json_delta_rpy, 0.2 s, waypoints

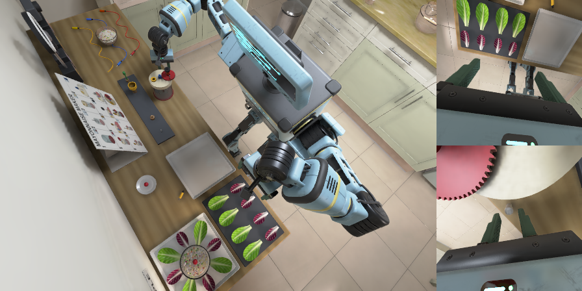R 328 -532 907, 0 0 -100, 90 -43 0, 35. L 413 240 1183, 0 0 -100, 0 -100 0, 110. Base. Camera 641 256 1819, -30 -26 -92, -81 58 10

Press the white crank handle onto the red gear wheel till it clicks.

{"right": {"position": {"x": 0.2, "y": 0.6, "z": -2.3}, "rotation": {"roll": 0.0, "pitch": 0.0, "yaw": 0.3}}, "left": {"position": {"x": 0.0, "y": 0.0, "z": -0.1}}}
